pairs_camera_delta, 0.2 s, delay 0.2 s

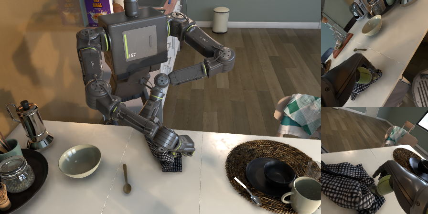R 77 188 1082, -10 67 74, 85 -33 41, 12, tips 15 28 125, 15 66 126, 6 43 75, -10 40 66, -22 39 59. L -61 91 1203, 4 82 58, 58 -49 65, 0, tips 15 -41 125, 16 -55 127, 6 -45 63, -10 -43 56, -22 -41 51. Camera 814, -4 -82 -58

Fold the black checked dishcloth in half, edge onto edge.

R: position x=+0 y=+4 z=+4 rotation rx=+0.0 ry=+0.0 rz=+0.0 grip=-5 thumb thumb_x=+0 thumb_y=+6 thumb_z=+0 index index_x=+0 index_y=-6 index_z=+0 middle middle_x=+0 middle_y=+0 middle_z=+0 ring ring_x=+0 ring_y=+0 ring_z=+0 little little_x=+0 little_y=+0 little_z=+0 | L: position x=+0 y=+0 z=+0 rotation rx=+0.0 ry=+0.0 rz=+0.0 thumb thumb_x=+5 thumb_y=-39 thumb_z=-22 index index_x=+9 index_y=+41 index_z=-25 middle middle_x=+0 middle_y=+0 middle_z=+0 ring ring_x=+0 ring_y=+0 ring_z=+0 little little_x=+1 little_y=+0 little_z=+1
